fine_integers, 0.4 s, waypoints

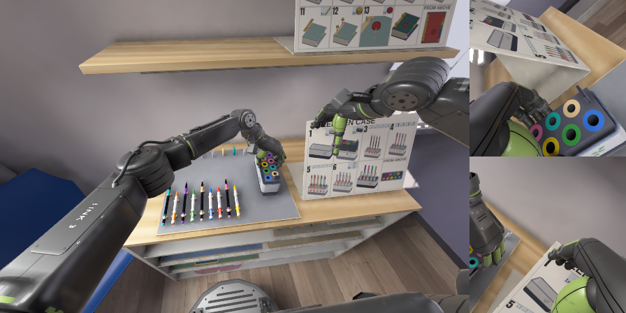R 443 -320 275, 1 0 -100, 100 1 1, 96, tips 15 -12 123, 21 106 124, 4 106 125, -13 107 122, -28 104 102. L 502 -196 104, 0 -1 -100, 8 100 -1, 51, tips 14 -14 124, 21 -80 125, 4 -80 125, -13 -80 122, -28 -75 109. Base. Camera 103 -14 585, 69 -9 -72, -13 -99 0
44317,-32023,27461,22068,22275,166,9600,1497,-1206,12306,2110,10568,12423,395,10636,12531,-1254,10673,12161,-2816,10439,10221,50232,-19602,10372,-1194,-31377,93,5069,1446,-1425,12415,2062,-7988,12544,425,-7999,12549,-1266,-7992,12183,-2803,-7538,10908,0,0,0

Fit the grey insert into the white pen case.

44367,-32061,27419,22071,22273,159,9600,1492,-1200,12307,2112,10562,12425,393,10631,12533,-1256,10666,12164,-2816,10434,10224,50317,-19436,10292,-946,-31409,114,3580,1550,-4019,11913,2053,-6690,12346,401,-7203,12358,-1240,-7542,12083,-2788,-7608,10908,27,-13,1
